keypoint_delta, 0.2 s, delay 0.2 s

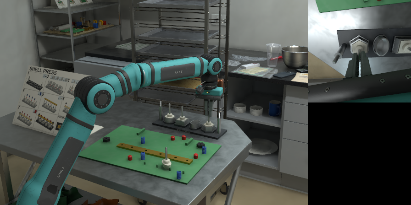R 221 704 1747, 0 100 0, -93 0 38, 7. Camera 799, -1 35 94, 100 3 0

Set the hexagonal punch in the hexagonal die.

R500500500514501494486501506
